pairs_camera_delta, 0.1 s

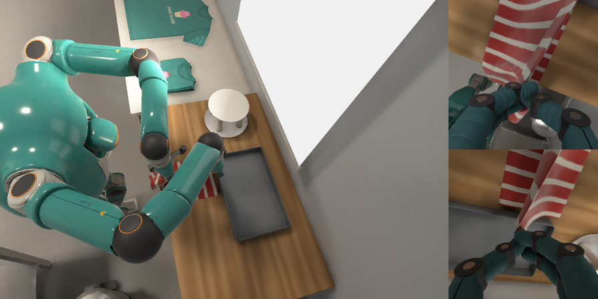R -35 62 959, 1 31 95, -53 -80 27, 0, tips 0 -6 145, 12 -1 144, -12 4 147. L -190 82 927, -5 38 92, 54 79 -29, 0, tips 0 5 145, 12 8 142, -12 -6 146. Base. Camera 1059, 11 -47 -87

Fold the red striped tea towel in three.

R: position x=+11 y=+43 z=-10 rotation rx=-0.1 ry=+0.1 rz=-0.2 thumb thumb_x=+0 thumb_y=+28 thumb_z=-18 index index_x=+0 index_y=-16 index_z=-10 middle middle_x=+0 middle_y=-24 middle_z=-14 | L: position x=+10 y=+44 z=-11 rotation rx=-0.3 ry=+0.2 rz=+0.0 grip=+1 thumb thumb_x=+0 thumb_y=-28 thumb_z=-19 index index_x=+0 index_y=+12 index_z=-8 middle middle_x=+0 middle_y=+23 middle_z=-13 | base forward=+0 left=+0 turn_left=+0.0
